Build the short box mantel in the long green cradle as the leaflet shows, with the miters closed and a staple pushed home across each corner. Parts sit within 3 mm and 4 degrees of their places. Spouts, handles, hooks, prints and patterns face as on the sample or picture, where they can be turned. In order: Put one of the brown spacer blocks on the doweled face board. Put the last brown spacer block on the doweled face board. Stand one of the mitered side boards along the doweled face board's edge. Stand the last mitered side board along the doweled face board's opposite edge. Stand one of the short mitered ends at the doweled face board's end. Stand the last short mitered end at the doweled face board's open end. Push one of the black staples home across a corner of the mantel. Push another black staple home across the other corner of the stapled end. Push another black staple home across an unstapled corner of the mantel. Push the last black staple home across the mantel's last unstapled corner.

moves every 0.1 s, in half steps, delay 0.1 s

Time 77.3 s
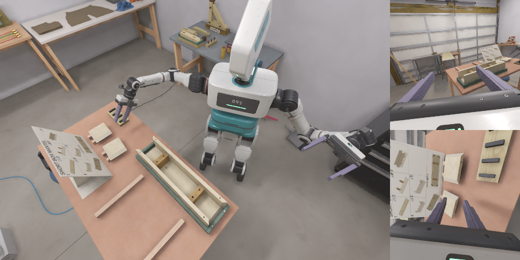C554 R369720433452574453553567552051e459692509 L616667327409507460460499592128e660720398

R435522578490502510500e511520496
R436524573489502512500e504522491
R442522565491502512500e497522485
R457518550492502509500
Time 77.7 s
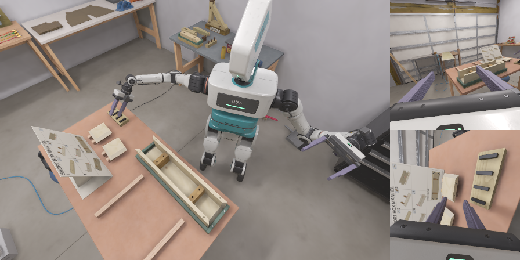C554 R355725450447566448548575546051e461696507 L616667327409507460460498592128e660720398

R473512531495500505500
R487504516499500504500
hold
hold
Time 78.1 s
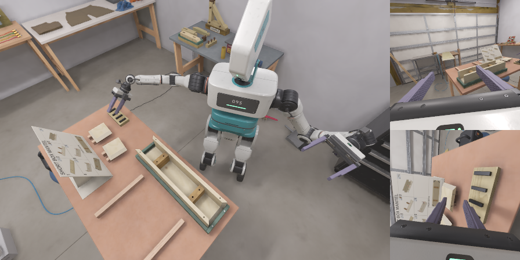C554 R348728457444561445544579543051e460699505 L615667327409507460460499592128e660720398

hold
B501500500
B510500500
B525500499
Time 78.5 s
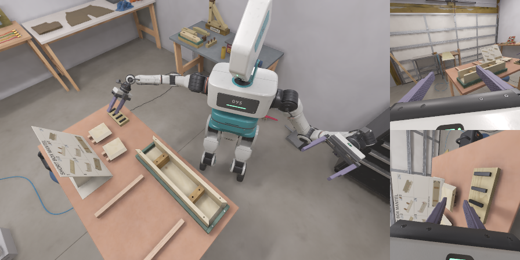C554 R348728457443561445544579543051e459699504 L615667326409507460460499592128e660720397

B539500498
B544500498
B539500498
R500500502 B526500498
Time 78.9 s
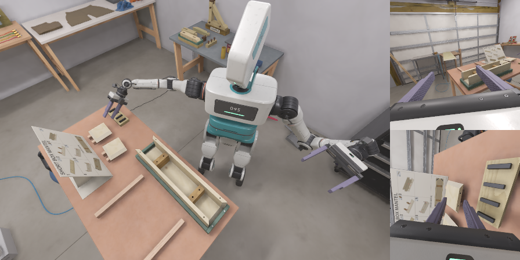C554 R343728444443562446544579543051e455699492 L610667312409507460460498592128e655720384

hold
hold
hold
hold
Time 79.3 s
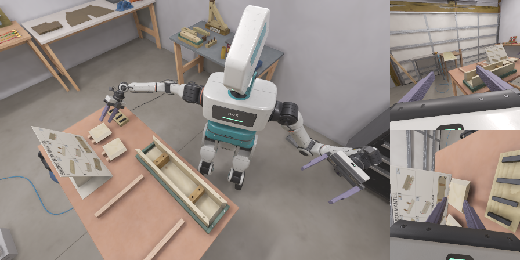C554 R341728439443562446544579543051e453699486 L608667306408507461461499592128e653720377

hold
hold
R500510500
R498522498
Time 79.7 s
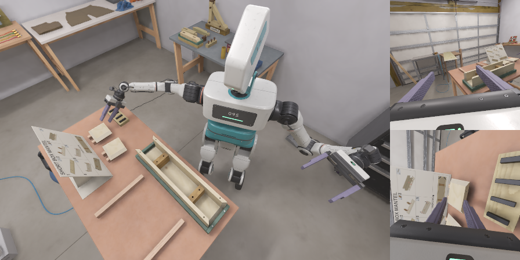C554 R341728439443562446544579543051e453699486 L608667306408507461460499592128e653720377

R495534495
R492540490
R485538483
R480534479
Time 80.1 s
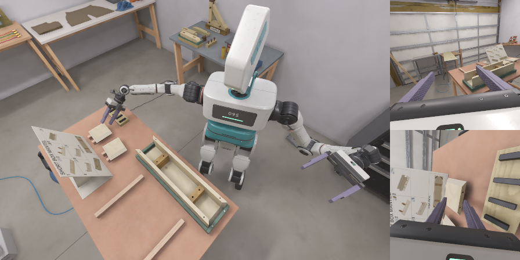C554 R340735438443562446545579542051e453701484 L608667306408507461460498592128e653720377

R476530479
R478526479e479510475
R481520482
R486514487
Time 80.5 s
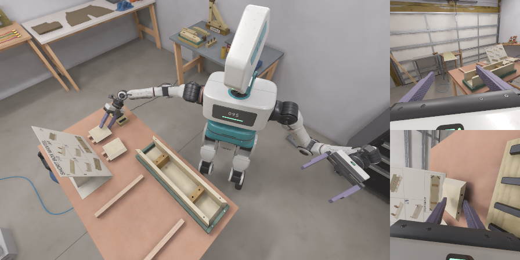C554 R335742433443561446544579542051e449702480 L608667306408507461461498592128e653720377

R489504492498500502500
R495496495495500505500
R496484497490500510500
R498474498487502516500
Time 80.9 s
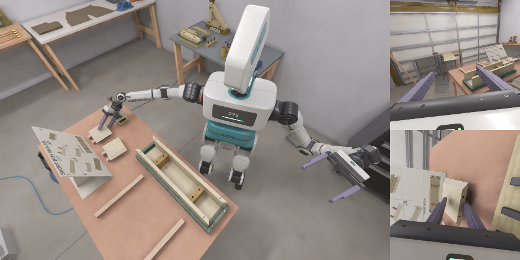C554 R333743431442560444543580541051e447704477 L608667306408507461460498592128e653720377

R498468498482500519500
R500466500479500520500
R500474500484500517500e519520496
R500484500489500512500e512506502
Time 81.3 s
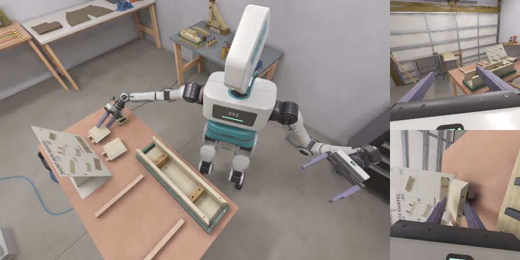C554 R333737431435544438532590530051e452710476 L608667306408507461460498592128e653720377

R500492500e504502503
hold
hold
R500500500500500500460
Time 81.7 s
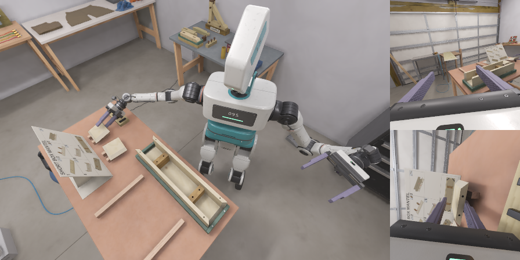C554 R333735431433537436527593526051e453711476 L608667306408507461460498592128e653720377

R500500500500500500460
R500500500500500500460
hold
R500500500500500500460
R500500500500500500472
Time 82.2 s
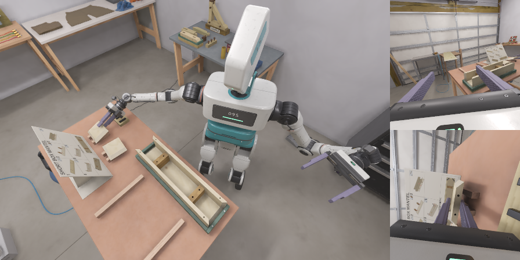C554 R333735431433537436527593526019e453711476 L608667306408507461460499592128e653720377

hold
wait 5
R500492500
R500480498502500498500
R501462494510496500500
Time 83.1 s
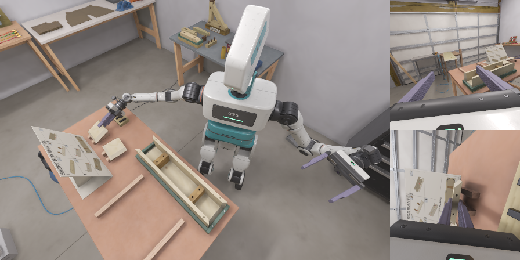C554 R333734431433537436527593526017e453710476 L608667306408507461460498592128e653720377

R504450489516494501500
R507446477524490503500
R511450466530488504500e479450522
R517458457532486503500e476450516
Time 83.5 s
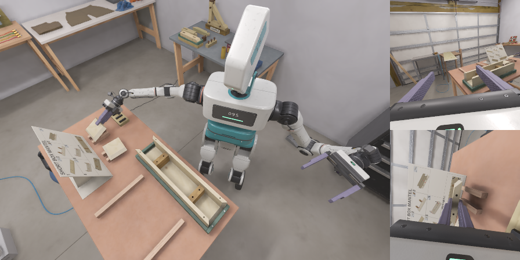C554 R334725428435545438525589538017e451702482 L608667306408507461460499592128e653720377

R523464450532484503500e473448513
R527468446532482503500e470452506
R532470445530482502500
R538470447530480502500
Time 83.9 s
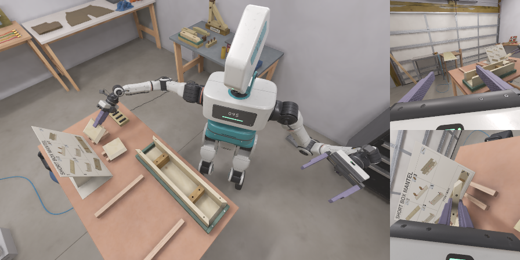C554 R339716416442560445517575564017e444688485 L608667306408507461460498592128e653720377

R544472448530478504500
R552472447527476506500e479470494
R557472451525476507500e485478495
R562472456525474509500e490480498
